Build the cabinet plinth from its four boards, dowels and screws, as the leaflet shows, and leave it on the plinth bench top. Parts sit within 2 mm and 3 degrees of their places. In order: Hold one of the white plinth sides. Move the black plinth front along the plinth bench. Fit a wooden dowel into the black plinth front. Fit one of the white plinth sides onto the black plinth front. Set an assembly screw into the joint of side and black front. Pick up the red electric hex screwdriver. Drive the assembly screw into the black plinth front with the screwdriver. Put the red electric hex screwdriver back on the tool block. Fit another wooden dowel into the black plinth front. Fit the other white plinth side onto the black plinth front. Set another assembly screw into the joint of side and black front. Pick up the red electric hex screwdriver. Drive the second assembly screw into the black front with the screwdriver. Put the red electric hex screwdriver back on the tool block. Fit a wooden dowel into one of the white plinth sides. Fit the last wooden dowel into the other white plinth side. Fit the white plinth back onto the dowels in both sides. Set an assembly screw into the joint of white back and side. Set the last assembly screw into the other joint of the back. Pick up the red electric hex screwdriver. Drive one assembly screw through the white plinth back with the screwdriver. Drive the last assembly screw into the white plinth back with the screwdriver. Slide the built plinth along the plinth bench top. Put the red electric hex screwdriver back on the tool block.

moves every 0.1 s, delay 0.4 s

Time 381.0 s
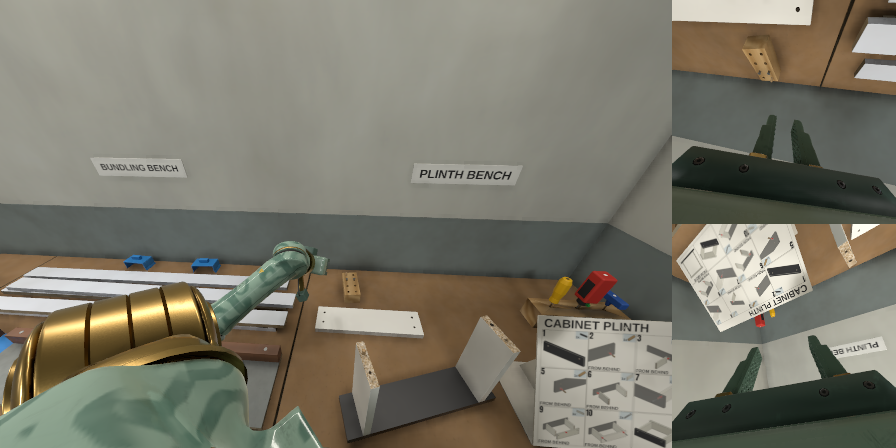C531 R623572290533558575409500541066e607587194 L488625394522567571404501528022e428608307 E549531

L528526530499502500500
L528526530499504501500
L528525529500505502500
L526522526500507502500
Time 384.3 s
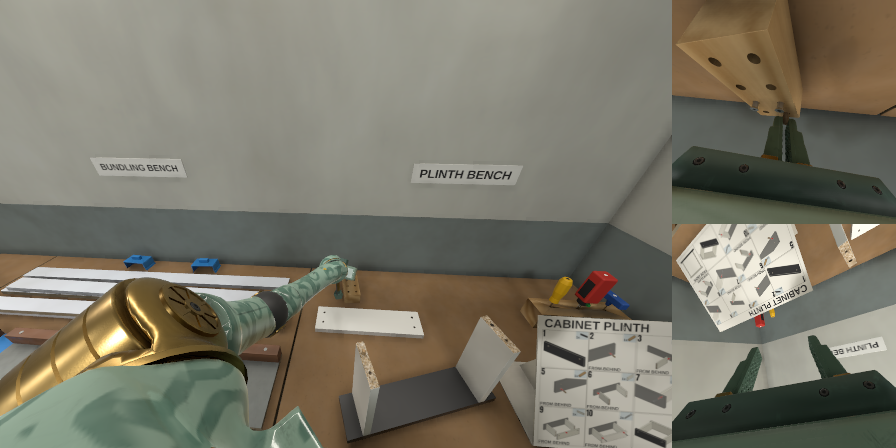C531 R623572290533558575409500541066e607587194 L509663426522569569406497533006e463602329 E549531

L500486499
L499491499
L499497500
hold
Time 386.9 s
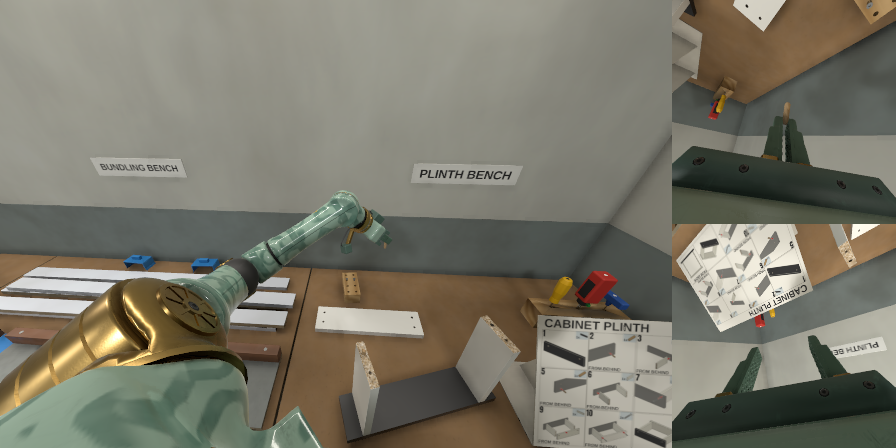C531 R623572290533558575409500541066e607587194 L540600392565569534455498589006e447588339 E549531

L534499458500516499500e528507495
L534500458500515499500e529505495
L534500458500515500500e530504495
L534501458500515500500
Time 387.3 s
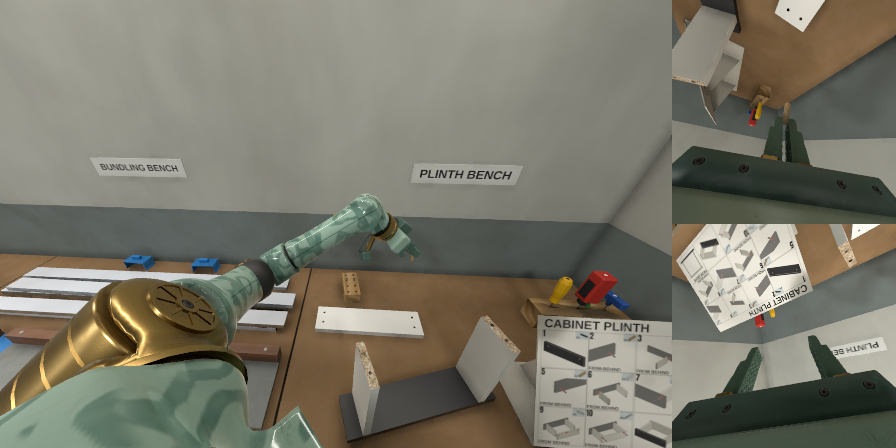C531 R623572290533558575409500541066e607587194 L556599374570569517478499597006e456589339 E549531

L534501458500515500500
L534503458500516499500
L532505459500515499500
L528508464500513500500
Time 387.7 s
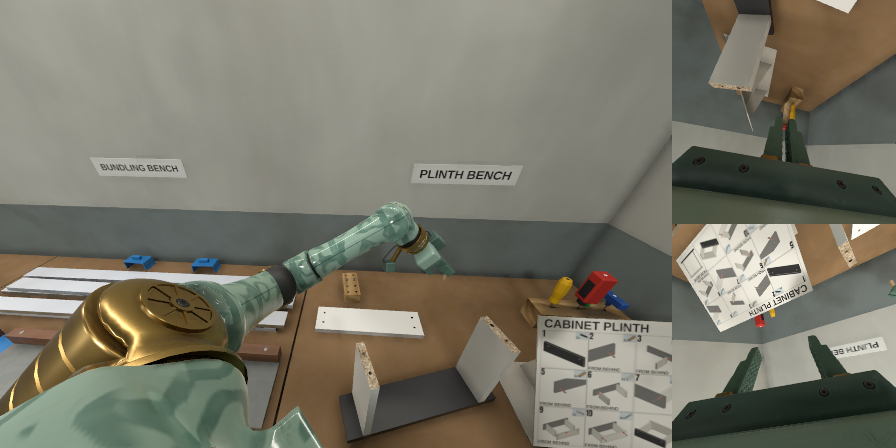C531 R623572290533558575409500541066e607587194 L572599356573568500501499600006e469592337 E549531

L522509471500511500500
L512505484500506499500
hold
L499500500500500500500
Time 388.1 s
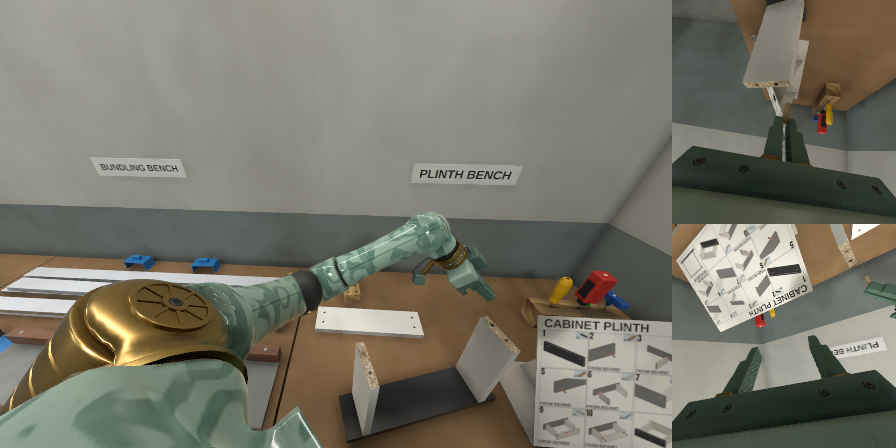C531 R623572290533558575409500541066e607587194 L587601338571568483525499597006e483592334 E549531

hold
L500499500 E499500
E482503
E453508
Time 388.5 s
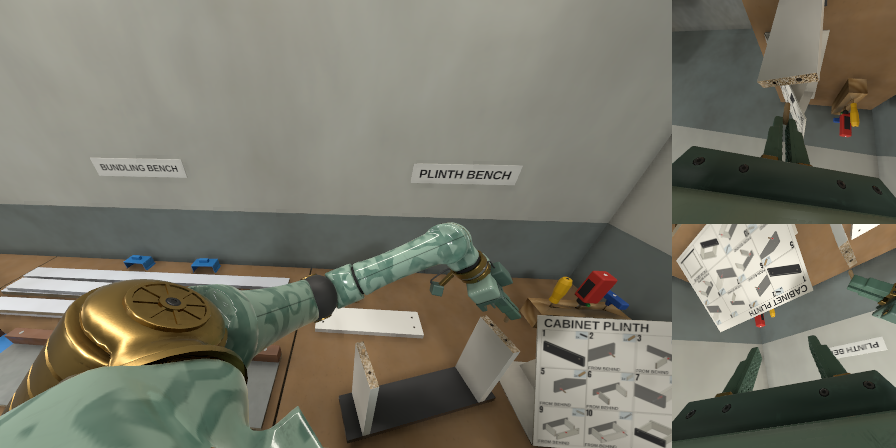C531 R623572290533558575409500541066e607587194 L593604330569568475534499594006e489592331 E549531

E419515
E393519
E384521
E394519
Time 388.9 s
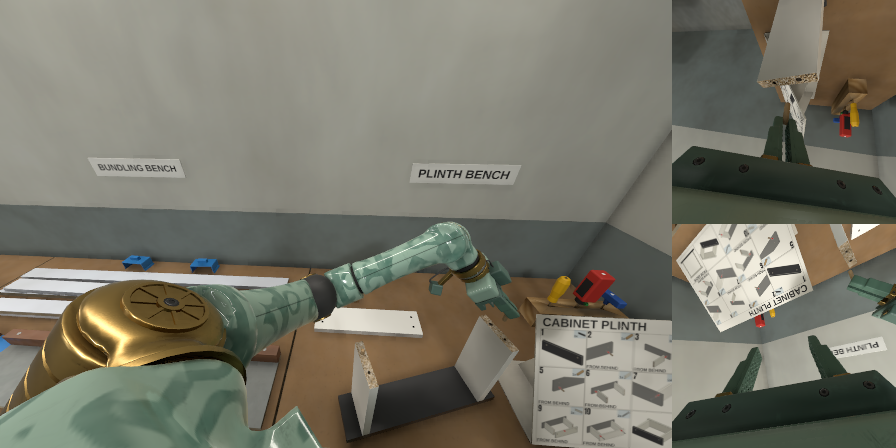C531 R621572295530558576407500537066e608586198 L590603333570568478531499595006e486592330 E547531

E422514
hold
hold
hold
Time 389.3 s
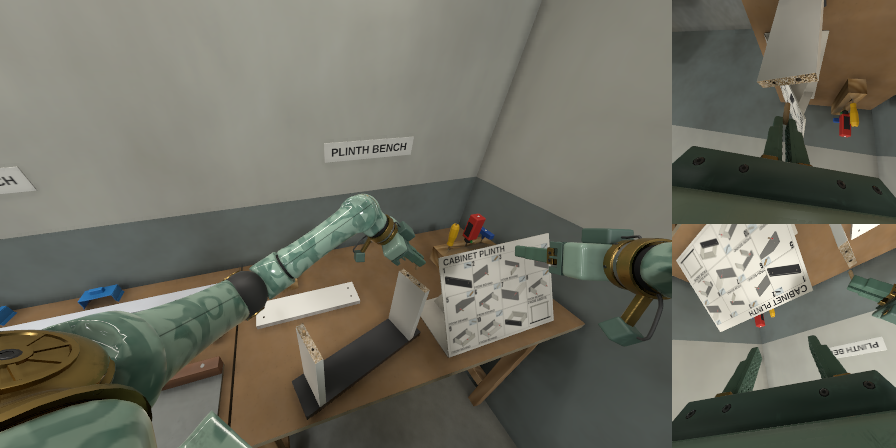C536 R581570340495558582400500494066e611585247 L536602362573568510487499599006e443590315 E521536

hold
hold
hold
hold
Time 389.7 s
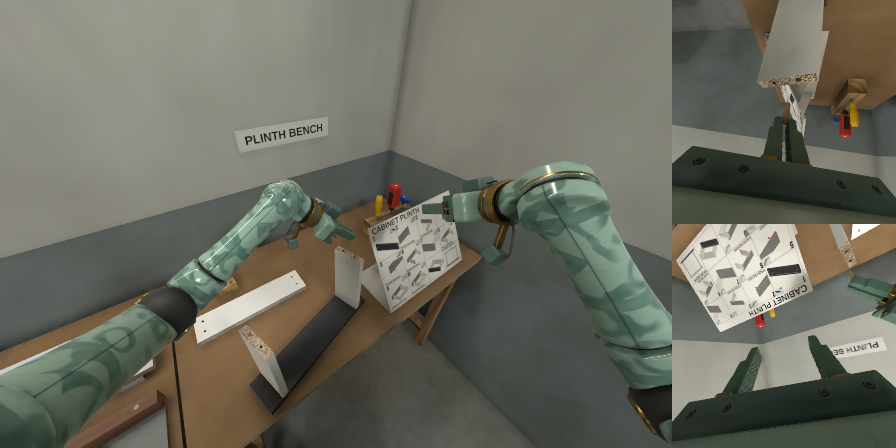C538 R557569355479558579403500474066e605584269 L508601367569568524468499595006e427589302 E510538

L497504500
L495508501
L494510501e500507495
L494510501
L494510501501501500500
L494509501
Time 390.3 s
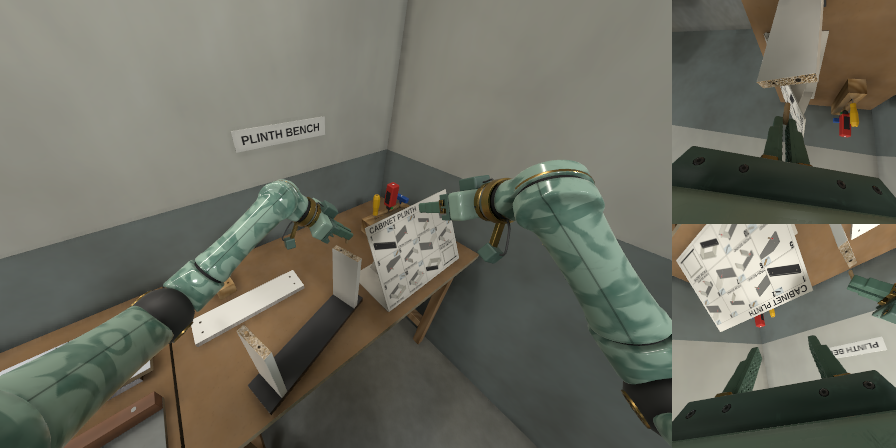C538 R556569355478558579404500473066e604584270 L507602367569568525467499594006e426589301 E509538

L497505500
hold
L500500499
hold
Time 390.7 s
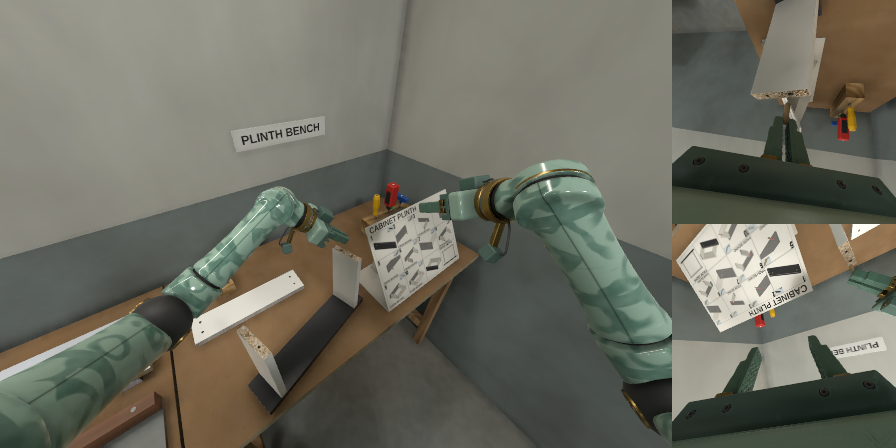C538 R556569355478558579404500473066e604584270 L504607368569568524468499595006e425592299 E509538

hold
L500499499
L501499499
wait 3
L500502499
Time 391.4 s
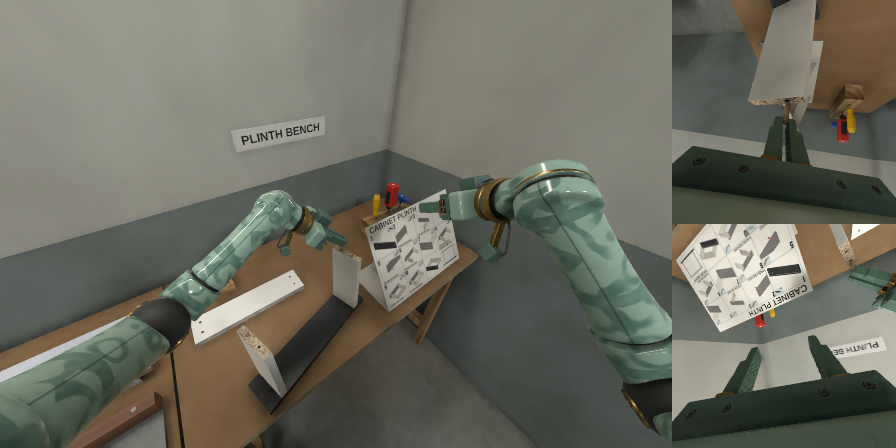C538 R556569355478558579404500473066e604584270 L504608367569568525468498595006e425592299 E509538

L500504499
L500505499
L500505499
hold
L500502500
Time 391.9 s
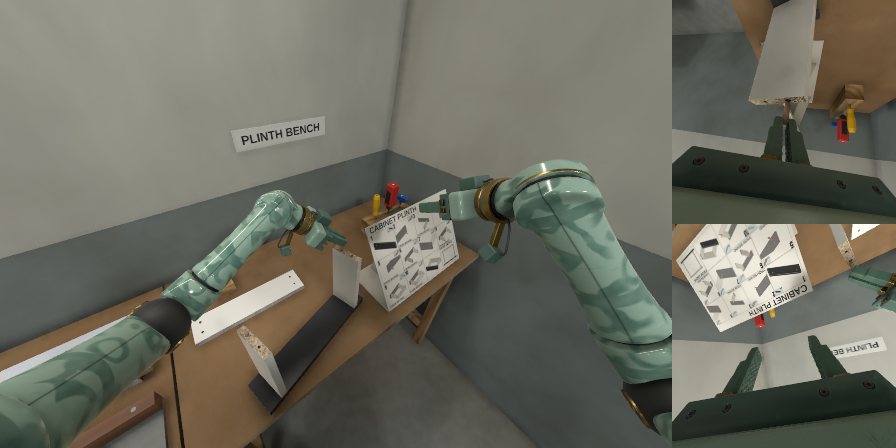C538 R556569355478558579404500473066e604584270 L504608367569568525468498595006e426593299 E509538

L500502500
hold
hold
L500504500
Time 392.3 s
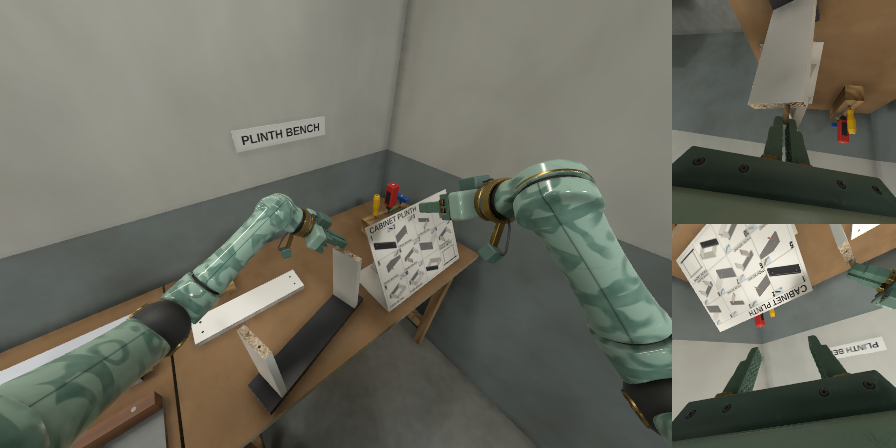C538 R556569355478558579404500473066e604584270 L504609367570567525468498595006e426593298 E509538

L500506500
L500508500
L500510500
L500511500
L500512500
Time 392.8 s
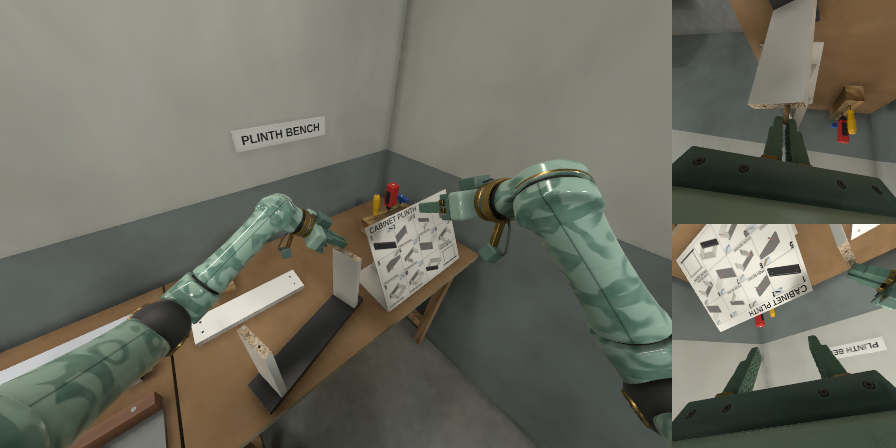C538 R556569355478558579404500473066e604584270 L504610367570567525468498595006e426593298 E509538

L500514500
L501515500
L502516500
L502517501
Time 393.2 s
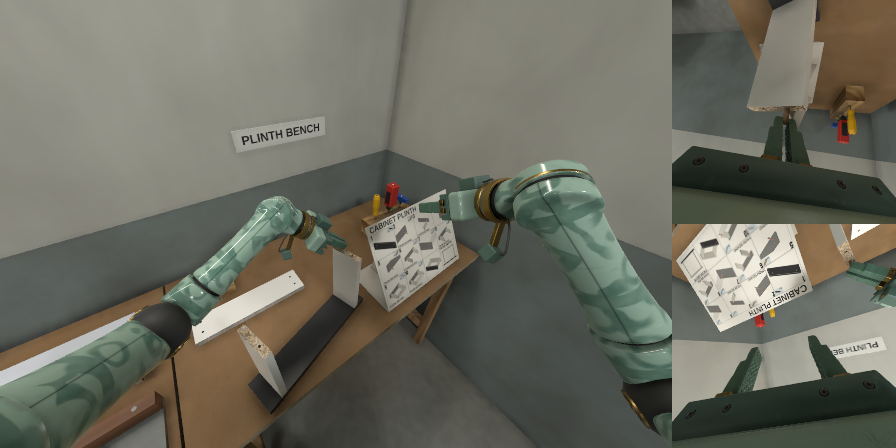C538 R556569355478557579404500473066e604584271 L504611368570567525468498595006e426594298 E509538

L503517501
hold
hold
hold
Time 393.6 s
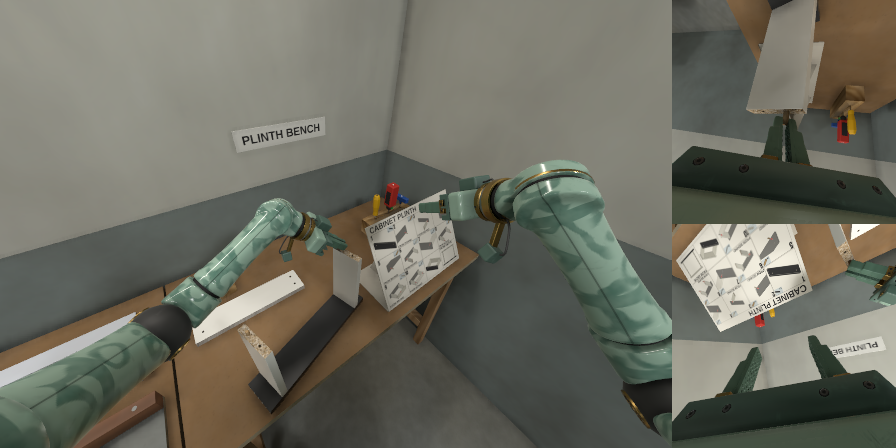C538 R556569355478557579404500473066e605584271 L504612368571566525468498595006e426595298 E509538

L502511500499500502500
L501507500499500501500
L501504501
L501500501500500500516
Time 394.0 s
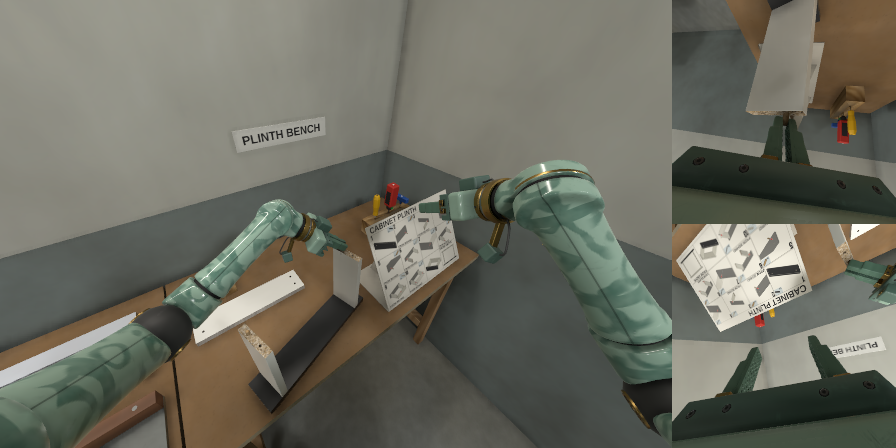C538 R556569355478557579404500473066e605584271 L504612368571566525468498595006e426595298 E509538

hold
hold
L500499499
L499498499
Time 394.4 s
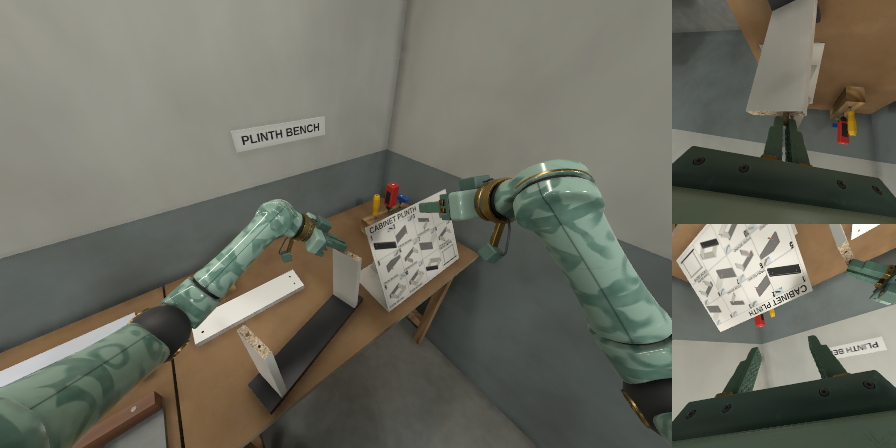C538 R556569355478558579404500473066e604584270 L504612368571566525468498595006e426595297 E509538

L499495499
L500490500
L500486500
L500484499
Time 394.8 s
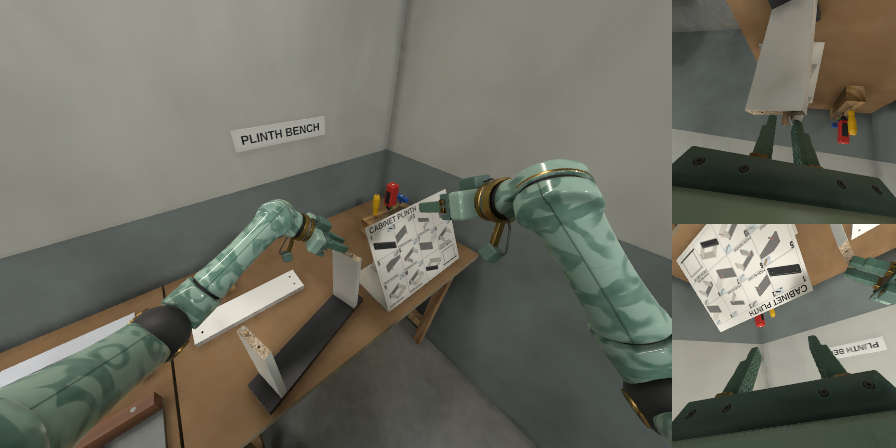C538 R556569355478558579404500473066e604584270 L504612367571566525468498595022e426595297 E509538

L500489499
hold
hold
hold
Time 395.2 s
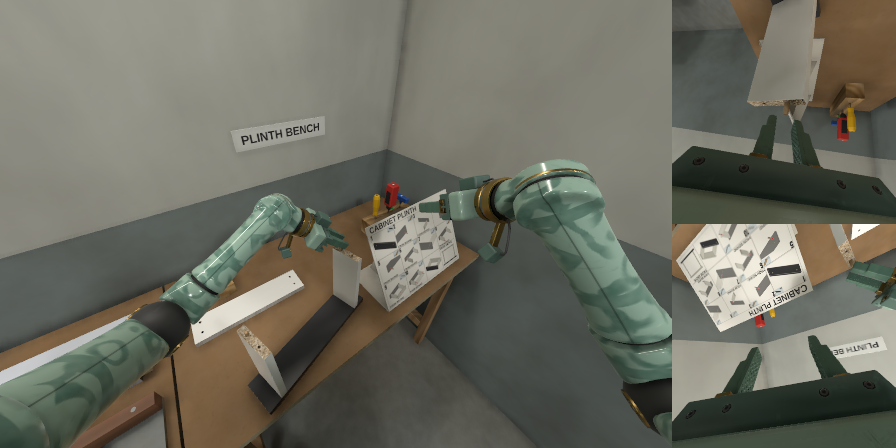C538 R556569355478558579404500473066e604584270 L504608368571566525468498595022e425593298 E509538

hold
L500488500501499504500
L499477500501497509496
L498469500500496512500
L498466499498496513495
L499465500497496514500e512466522
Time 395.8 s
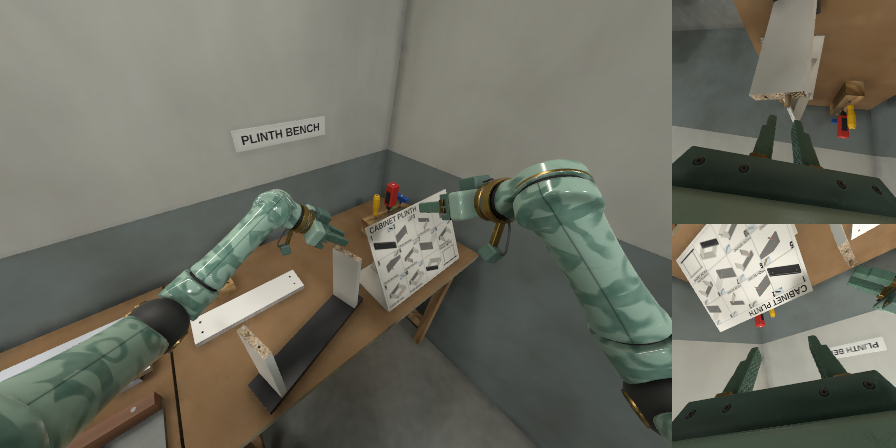C538 R556569355478558579404500473066e604584270 L504606368571566525468498595022e425592299 E509538

L500471500495496514496
L502491500493497514500
L503513501493498514500
L501526500492500513500
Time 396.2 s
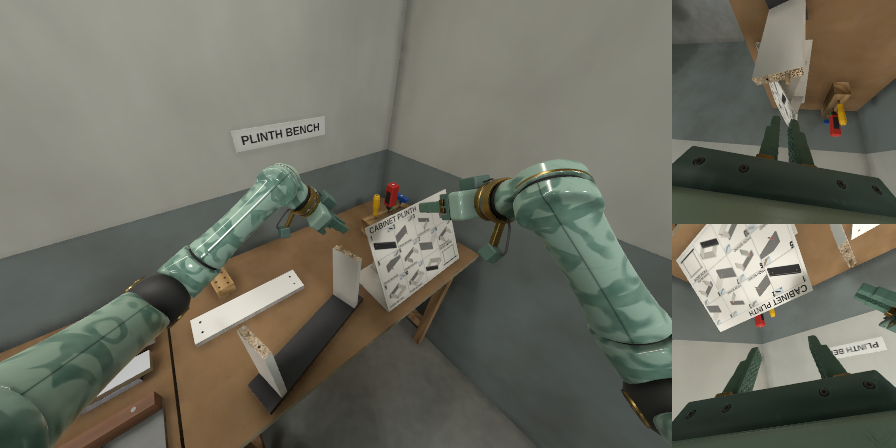C538 R556569355478558579404500473066e604584270 L503592368556578529463492593013e427578309 E509538

L499530499492501513492
L498530498492502513500
L498528497492502513500
L498524497493502511500
